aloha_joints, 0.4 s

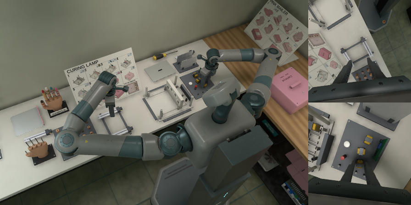R joints 79 60 -85 127 -97 90 52, 476 -298 36, 0 1 -100, 25 -97 -1, 36. L joints 105 68 -89 126 -77 98 -52, 458 359 188, 0 0 -100, -94 35 0, 60. Torso joints 628. Base. Camera -354 589 1464, 49 -30 -82, -47 -88 4
[1.829, 1.190, -1.562, 2.192, -1.349, 1.714, -0.913, 0.47, 1.380, 1.050, -1.478, 2.211, -1.689, 1.563, 0.900, 0.28, 0.628, 0.000, 0.000, 0.000]

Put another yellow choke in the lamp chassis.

[1.829, 1.190, -1.562, 2.192, -1.349, 1.714, -0.913, 0.47, 1.373, 1.050, -1.480, 2.211, -1.697, 1.558, 0.900, 0.28, 0.628, 0.000, 0.000, 0.000]
